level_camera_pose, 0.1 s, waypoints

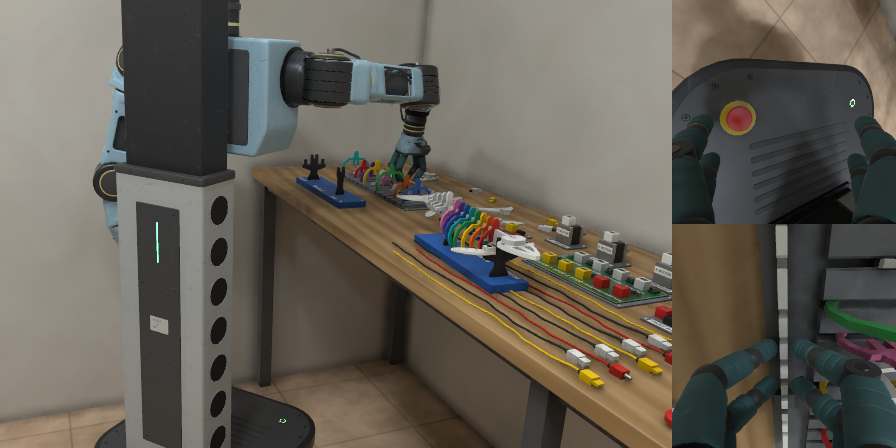R 219 383 1839, -6 99 12, -92 0 -40, 10, tips 18 -13 131, 19 14 131, -19 14 131, -19 -14 131. L -294 828 1530, 53 85 -5, 75 -50 -43, 112, tips 19 66 131, 19 -66 131, -19 -66 131, -19 66 131. Base. Camera 1173, 1 27 96, 100 -5 0
R555596710494599512408500460010t500500500i500500500m500500500r500500500 L427707632553585495575450457112t500500500i500500500m500500500r500500500 B500500500

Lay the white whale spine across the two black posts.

R555595710494599512408500460002t500505500i500495500m500495500r500505500 L427707632552585496576451457112
